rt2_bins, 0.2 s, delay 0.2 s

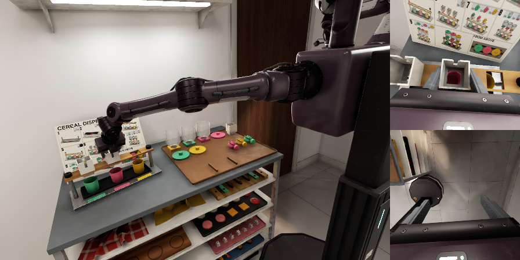R 361 -467 1211, 0 0 -100, 7 -100 0, 110. L 544 768 966, 63 11 -77, 17 -98 0, 55. Base. Camera -355 761 1355, 84 -40 -36, -46 -89 -8

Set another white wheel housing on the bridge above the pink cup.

0 128 128 128 128 128 128 0 127 127 129 128 128 128 141 128 128 128
